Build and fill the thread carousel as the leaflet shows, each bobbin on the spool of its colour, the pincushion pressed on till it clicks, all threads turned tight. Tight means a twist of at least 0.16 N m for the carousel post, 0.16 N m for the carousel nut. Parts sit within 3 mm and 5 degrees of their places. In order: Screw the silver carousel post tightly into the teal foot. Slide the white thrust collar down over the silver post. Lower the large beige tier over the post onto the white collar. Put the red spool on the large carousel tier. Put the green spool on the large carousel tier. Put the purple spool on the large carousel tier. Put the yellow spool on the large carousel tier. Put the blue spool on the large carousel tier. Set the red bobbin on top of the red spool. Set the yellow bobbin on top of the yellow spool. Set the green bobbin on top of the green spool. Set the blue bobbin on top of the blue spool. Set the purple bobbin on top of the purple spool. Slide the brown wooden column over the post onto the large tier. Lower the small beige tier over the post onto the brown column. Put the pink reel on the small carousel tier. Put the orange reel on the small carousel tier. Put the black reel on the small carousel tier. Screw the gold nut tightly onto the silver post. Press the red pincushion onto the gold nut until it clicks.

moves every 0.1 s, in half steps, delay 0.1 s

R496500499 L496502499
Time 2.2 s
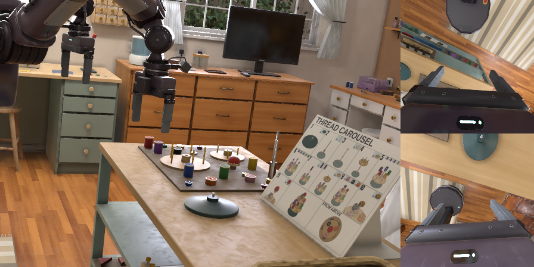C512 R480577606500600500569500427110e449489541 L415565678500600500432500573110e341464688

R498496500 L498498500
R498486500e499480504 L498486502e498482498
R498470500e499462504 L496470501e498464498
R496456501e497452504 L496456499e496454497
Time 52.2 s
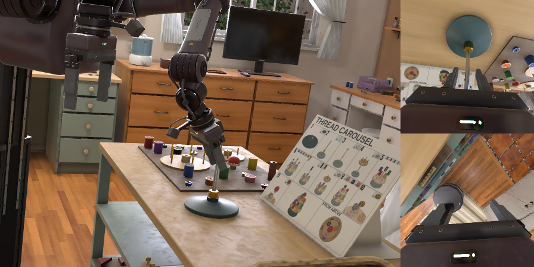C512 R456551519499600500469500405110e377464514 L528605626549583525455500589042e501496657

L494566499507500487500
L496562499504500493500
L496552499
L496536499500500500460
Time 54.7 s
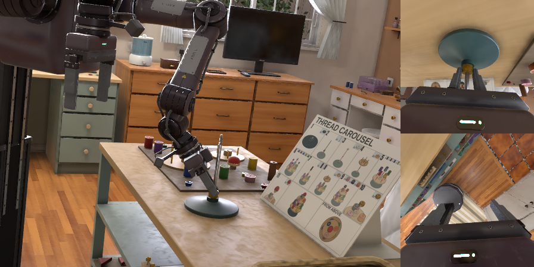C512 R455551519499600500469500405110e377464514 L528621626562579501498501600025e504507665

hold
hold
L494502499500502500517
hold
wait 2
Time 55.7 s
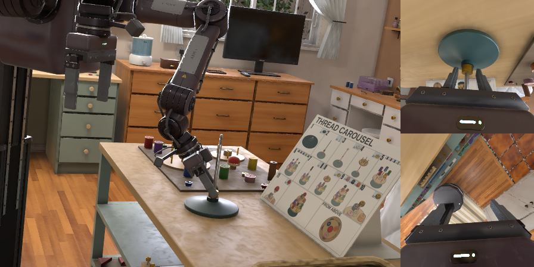C512 R456551519499600500469500405110e377464514 L528621626562579499500501600042e504507665

L474472499
L460450498502498502503
L451428500502496502500
L461410502502490502500
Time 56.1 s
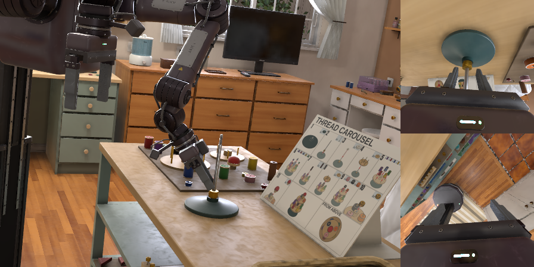C512 R456551519499600500469500405110e377464514 L522613626561579500500501600042e504500665

L474402507501486504500
L488396510501484504503e490420549
L496394511501480506500e480404549
L499402514500474508500e472402547
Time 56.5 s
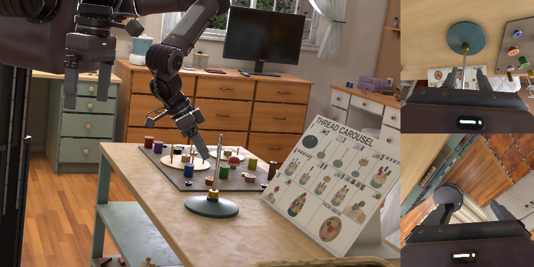C512 R456551519499600500469500405110e377464514 L519591628558581506490500600045e500483669

L500416518498468510500e468414547
L501444525495456513500e476444546
L504472531494444517500e494482550
L507502536492438519500e504504542
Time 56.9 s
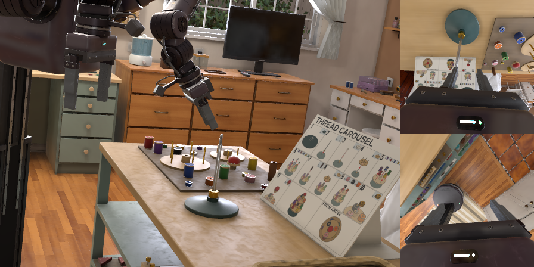C512 R455551519499600500469500405110e377464514 L520575634548586519462501593045e495469674

L509526538488436518500e509512538
L509540538487434516500
L505548536485434515500
L503554533483436513500
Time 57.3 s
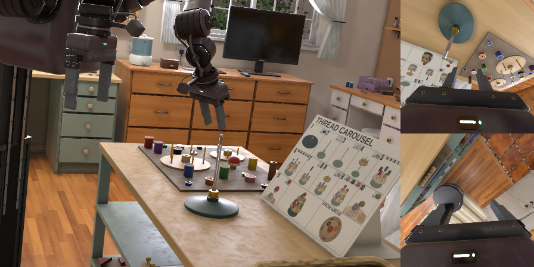C512 R456551519499600500469500405110e377464514 L523581642523593528423500564045e498474681

L505556534482436509500
L507554534480436506500
L510554531479436504500
L510554531479436502500e504566570
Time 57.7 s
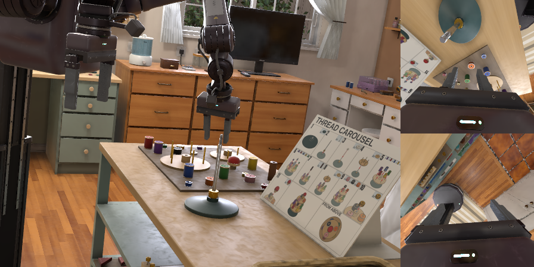C512 R456551519499600500469500405110e377464514 L525593650504598521402500519045e500485695

L511552529480436500500e497572577
L512550529480438498500e490564571
L513546527483442494500
L509534518487456495500
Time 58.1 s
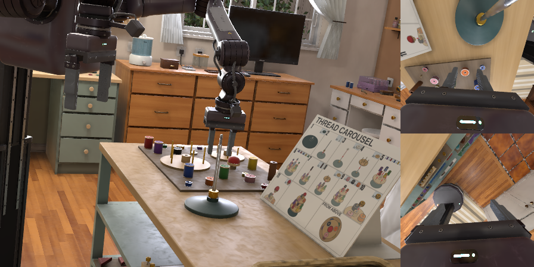C512 R456551519499600500469500405110e377464514 L529604657498600505404500472045e498497710

L502522509491474496500
L499510504496488497500
L496504499
hold
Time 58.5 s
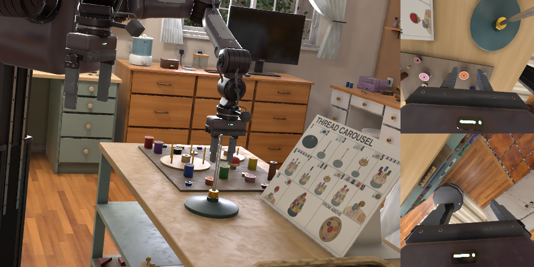C512 R455551519499600500469500405110e377464514 L531608660500600500411500455045e497499714

hold
hold
B496505500
B489513500
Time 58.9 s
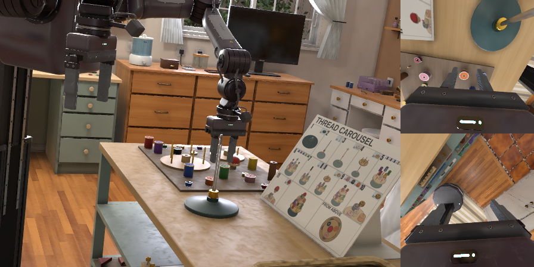C512 R456551519499600500469500405110e377464515 L531608659500600500411500455045e496499715

B481524498
B474533497
B467541497
B463546499
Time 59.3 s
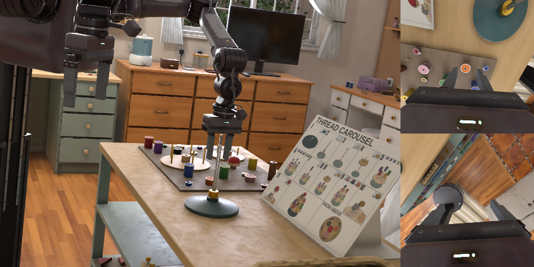C512 R451551532499600500469500405110e370464530 L526608672500600500411500455045e490499731

B461550499
B460550499
B461548500
B464546501
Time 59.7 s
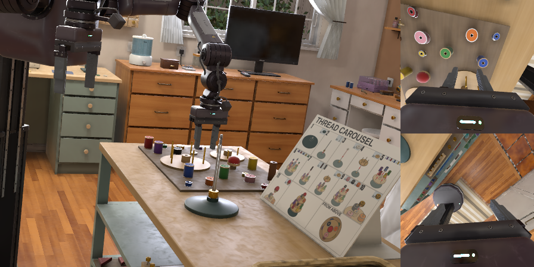C512 R440551559499600500469500405110e360464557 L516608699500600499410500456045e481499756

B468542502
B472536501
B477529500
B483521500
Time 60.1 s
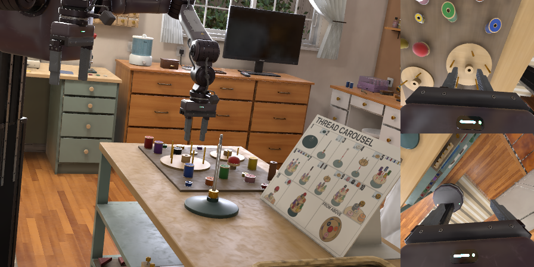C512 R432551580499600500468500405110e353464577 L508608720500600499410500456045e474499775

B491511502
hold
hold
hold
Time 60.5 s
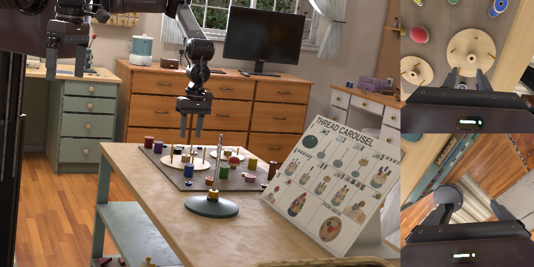C512 R429551586500600500468500405110e352464580 L506608725500600499410500456045e473499779

hold
hold
hold
hold
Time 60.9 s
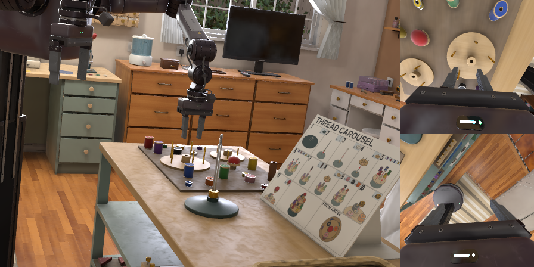C512 R431551584499600500469500405110e352464580 L507608724500600500410500455045e472499780

hold
hold
hold
R491500492 L497500505502492500500
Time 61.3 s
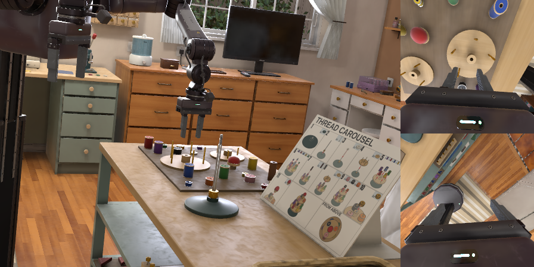C512 R430551585499600500469500405110e351464580 L506608725500600500410500456045e473499779

L497500514505480503500
L497500524511464506500
L496500530514450511500
L497500534516442513500
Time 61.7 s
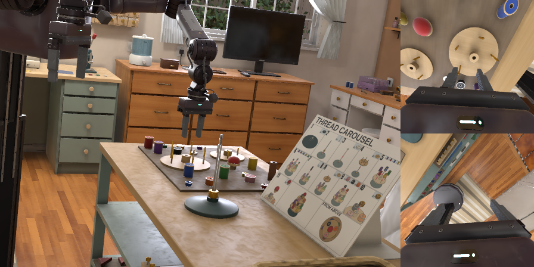C512 R430551585499600500469500405110e351464580 L506608729496600505421500439045e473500779

L497498534515438515500
L495500534513436519500
L493500535510434520500
L493500535508436520500
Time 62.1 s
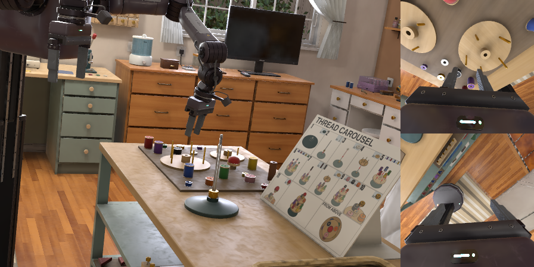C512 R430551585499600500469500405110e351464580 L507608737479597509458499409045e474504777

L493498533506436522500
L489502533503436523500e516518473
L490506529502436523500e515514466
L494510529498436522500
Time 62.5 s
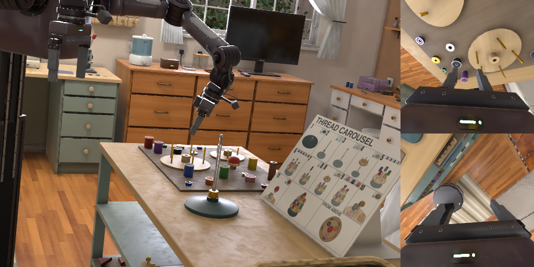C512 R430551585499600500469500405110e351464580 L507608744461592497507500400045e474506778

L492516529496436522500
L488522528494436521500e513542476
L489526524490436520500e511544476
L489524522488442518500e504550478
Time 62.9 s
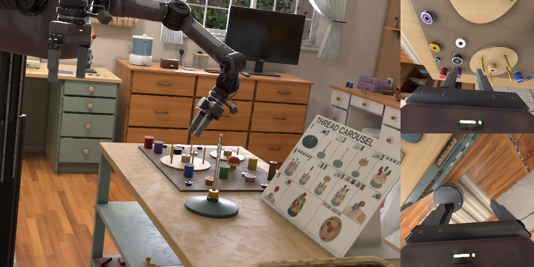C512 R431551585499600500469500405110e351464580 L508612750455585472553500415045e471512783

L486524518489450516500e507550477
L484518509491462513500e510540471
L481510502494476507500e517532469
L478506498
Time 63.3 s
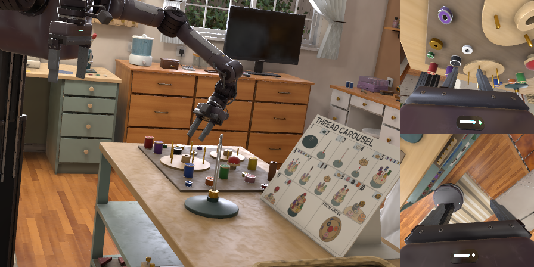C512 R431551585499600500469500405110e351465580 L510615754460578451578501438045e467517788

L475506495
L475504491499500504500
hold
hold
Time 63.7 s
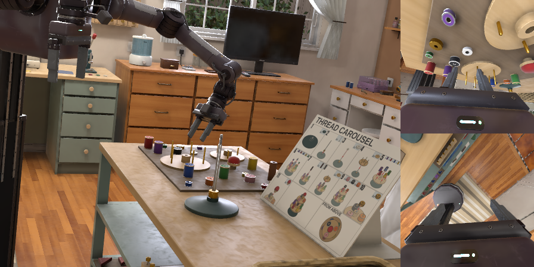C512 R430551585499600500469500405110e351465580 L510616755461577450580501440045e467518787

hold
hold
hold
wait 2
L475508495
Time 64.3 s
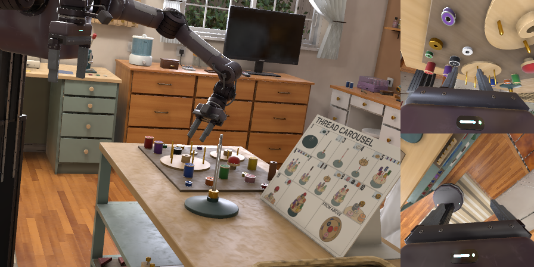C512 R431551585499600500469500405110e351464580 L510616755461577450580501440045e467518787

L474518497
L472534498
L474546497
L476550497
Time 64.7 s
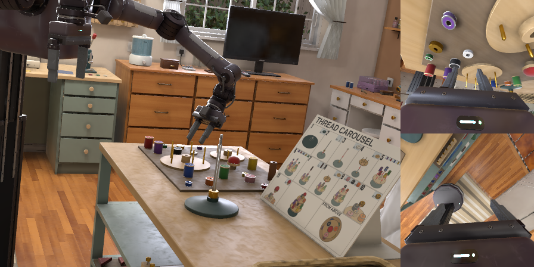C512 R430551585499600500469500405110e351464580 L510620755461577450580501440045e469521785

L478544496500498500460
L478530496500498500460
L476518495500498502460
hold
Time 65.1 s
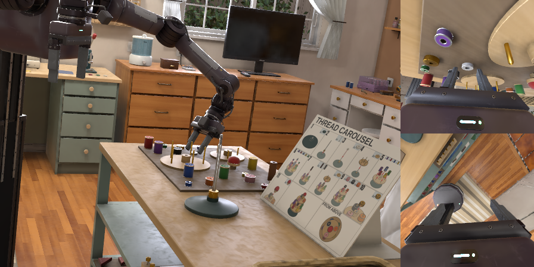C512 R431551585499600500469500405110e351464580 L510628756461577450579501439045e470526780

L477502493500498500460
L476502497502496500471
hold
hold
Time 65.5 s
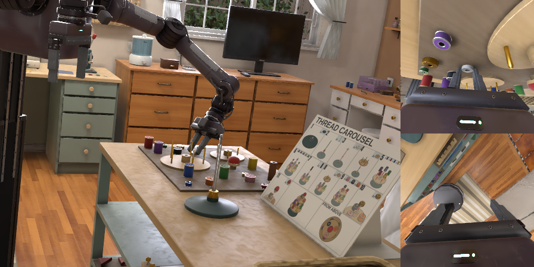C512 R430551585499600500469500405110e351465580 L510629755461577449580501440026e469526781

L476502495
hold
hold
L475492491
L476480487500496502500
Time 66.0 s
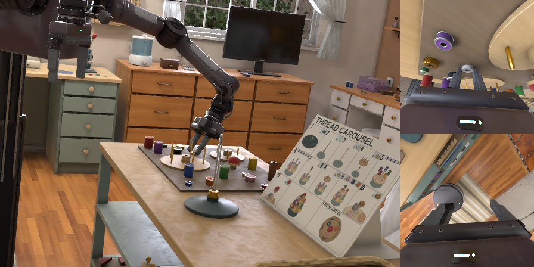C512 R431551585499600500469500405110e351464580 L510629755461577450580501440026e469525782

L478464477500492502500
L477450463499490504500
L479438443499486504500
L485434423499480504500
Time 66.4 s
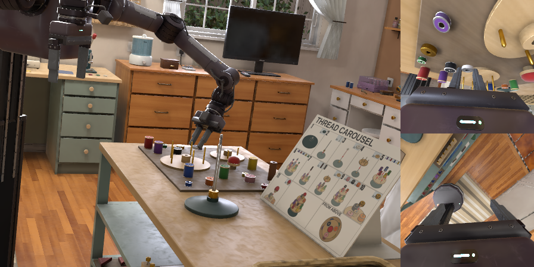C512 R431551585499600500469500405110e351465580 L511619751466578448584500446026e465520791

L490438410500476502500
L496444399498474502500
L505456397498470500500
L513464396500464500500
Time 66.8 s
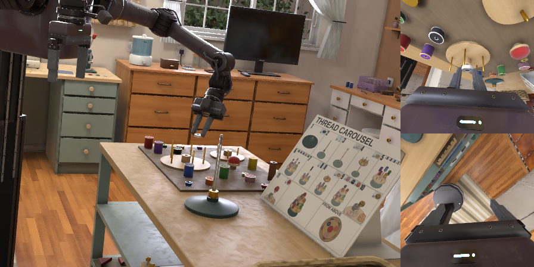C512 R430551585499600500469500405110e351464580 L512605732476578442593500463026e459519798

L513468395500464500500
L513470395500464500500
L513470395500464498500
L514470393500462498500
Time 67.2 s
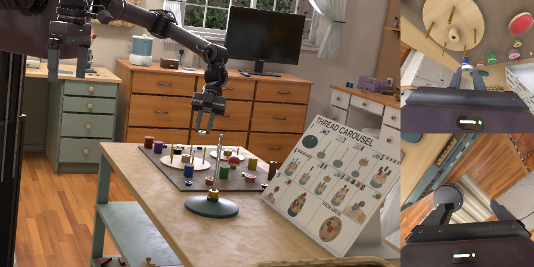C512 R430551585499600500469500405110e352464580 L516598709493578438599501489026e460522796

L512470392500462500500
L511470394500464500500
L511470394500464498500
L513470396500464498500
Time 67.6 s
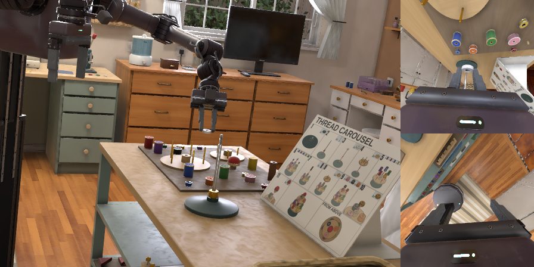C512 R430551585499600500469500405110e352464580 L519592686510578438598501517026e466526786

L511470396500464500500e543508421
L511470396500464500500
L511470396500464498500
L511470396500464498500
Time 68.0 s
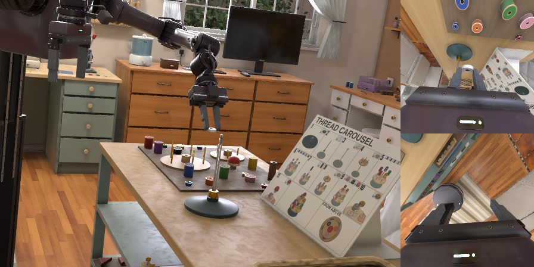C512 R430551585499600500469500405110e352464580 L523585663527578443590501543026e475528768

L510470398502464500500
L508470400502464500500
L507474404500466500500e509484384
L506476409500468498500e500480390
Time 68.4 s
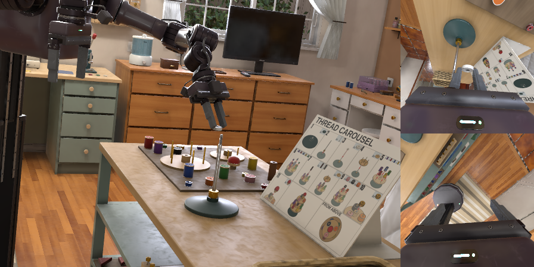C512 R430551585499600500469500405110e351464580 L526578640541578453575501566026e478527742

L505482425500472498500e493482405
L501490443500480500500
L501496465500488500500
L497498483500492500500
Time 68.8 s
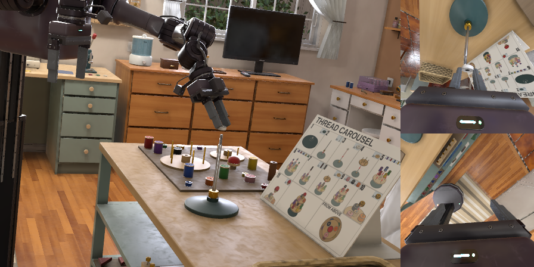C512 R430551585499600500469500405110e351464581 L527575625549578461562500579026e476524725

L495500493
hold
hold
hold
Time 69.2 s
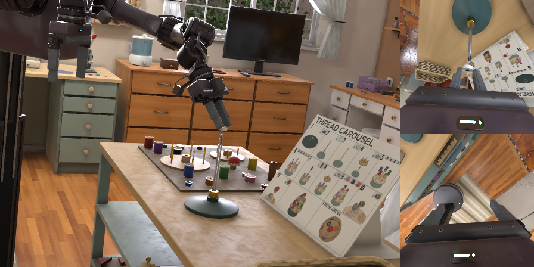C512 R430551585499600500469500405110e351464581 L528575624550578462560500580026e476524723

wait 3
L496504501
L496508501
L496512501
L495518503
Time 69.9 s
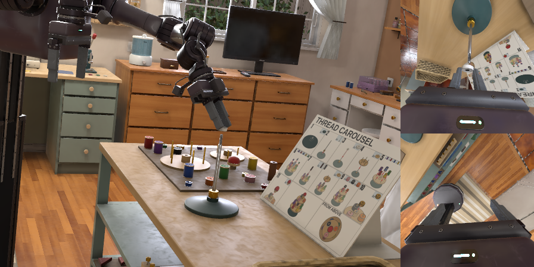C512 R430551585499600500469500405110e351464581 L528575624550578462560501580026e476524724

L495524503
L494526501
L496530501
L496536501
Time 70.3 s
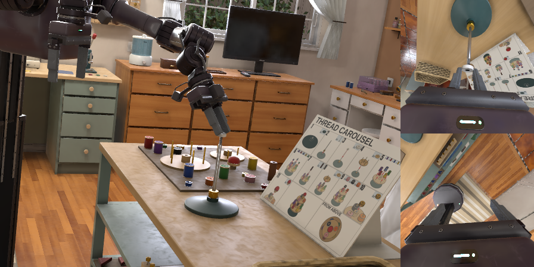C512 R430551585499600500469500405110e351464581 L528580625550578462560500580026e475527724

L494544499
L494550499
L494558499
L494564499e493516496
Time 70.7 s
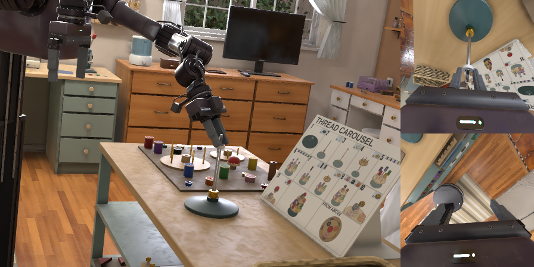C512 R430551585499600500469500405110e351464581 L528590625550578462560500580026e474531724

L494566499e491516494
L494568501e489520492
L494568501
L494566499
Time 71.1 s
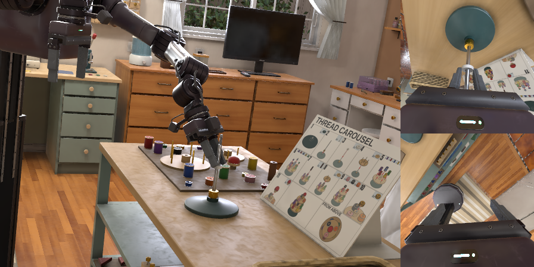C512 R430551585499600500469500405110e351464580 L528605625550578462560500580026e471536723

L494556501
L494544501
L492528498
L494516501
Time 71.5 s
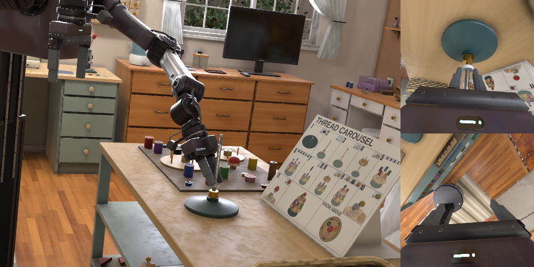C512 R430551585499600500469500405110e351464580 L528616625551578462560500580026e469540721

L492506500
hold
hold
L494500501500500500511
hold
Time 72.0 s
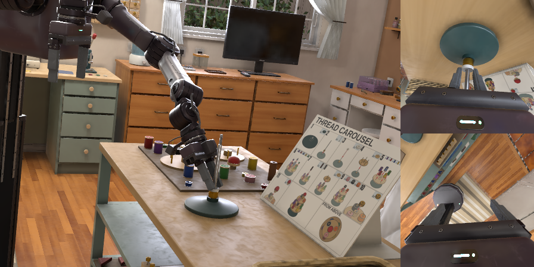C512 R430551585499600500469500405110e351464580 L528617625551577462560500580026e469540721

hold
L494500501
hold
hold
L493494503502500500509
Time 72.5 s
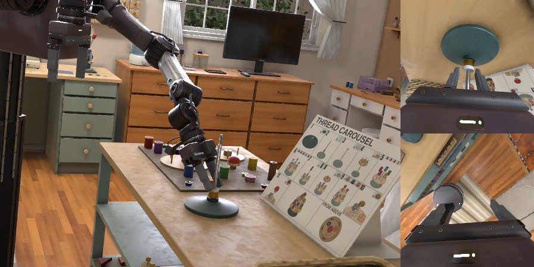C512 R430551585499600500469500405110e351464580 L527618625551577462560500580037e469540721

L488484508
L478472516500502500500
L468460526502506502500e522482543
L461456539505512505500
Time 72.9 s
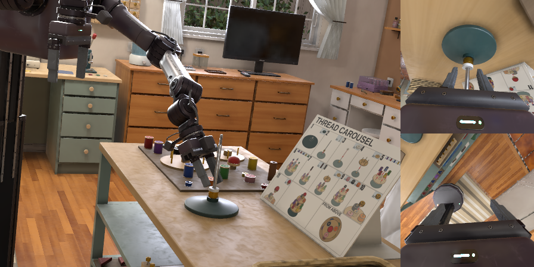C512 R430551585499600500469500405110e351464580 L524613627550578462561500579046e472539728

L459462553508524510500
L462478566515538515500
L466492575523550519500
L469502582527556520500
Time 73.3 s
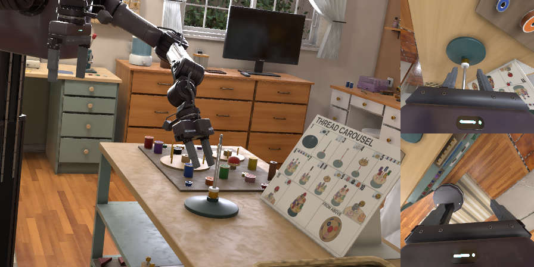C512 R430551585499600500469500405110e352464580 L517606640534585459577500564046e476533742

L472506586529558518500e514458529
L473508591530560514500
L473506591533560511500
L475506593533560507500
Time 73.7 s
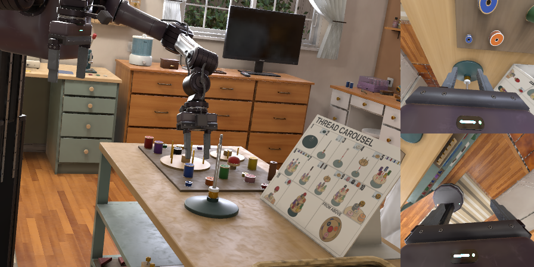C512 R430551585499600500469500405110e351464580 L512607659509595469597499525046e479525748

L479506594534560505500
L479504594535560501500e507462495
L481504594536560495500e507458497
L483504593534560493500e503466507
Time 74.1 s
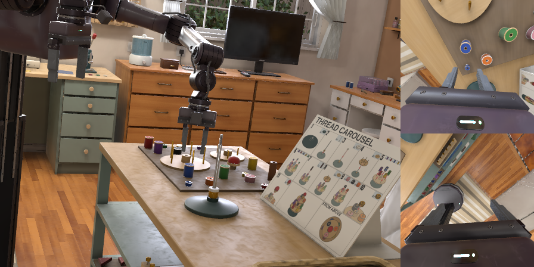C512 R430551585499600500469500405110e351464580 L508608680499600493598499480046e480517749

L485502593533560488500e500474518
L488502591529560486500e501476527
Re546472513 L490504590528560481500e498482538
L491508586525558478500e493490545
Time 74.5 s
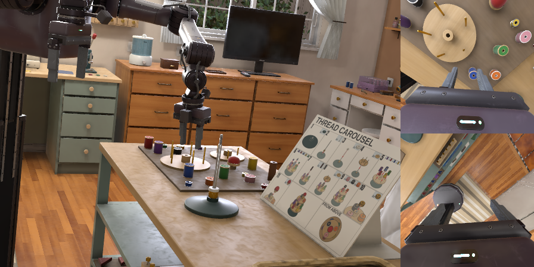C512 R430551585499600500469500405110e351464581 L507609700511598513579499438046e480511756

R491498492 L490516580521554478500
L490528569518548479500
L494530552514538482500
L493526535509526487500
